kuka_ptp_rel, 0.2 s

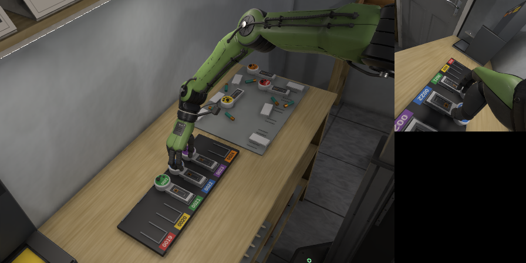R joints -53 66 55 39 66, 157 -620 94, 3 6 -100, 100 4 3, 46, tips 15 16 124, 24 77 126, 6 77 125, -10 40 66. Torso joints 826. Base. Camera 690 -133 918, -56 -45 -70, -58 81 -5

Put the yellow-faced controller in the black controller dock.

PTP_REL {A1 0.25, A2 -0.26, A3 0.06, A4 -0.25, A5 -0.25}
GRIP(46.4)
SET_torso({t1 20.0})
